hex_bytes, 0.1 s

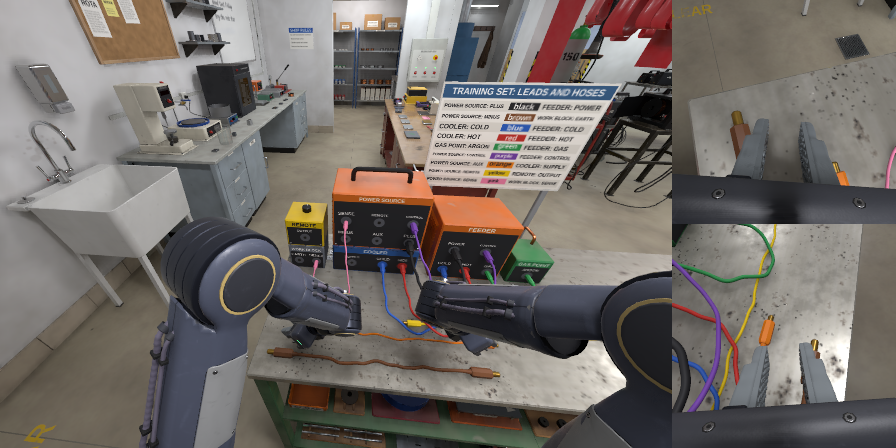R 343 548 310, 69 71 13, 19 0 -98, 26. L -121 607 367, -62 71 32, 45 -1 89, 26. Base. Camera 690, 0 59 81, 100 0 0

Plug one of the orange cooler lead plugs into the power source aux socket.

81184790577E802895C4477881979389480B77EC44800800800
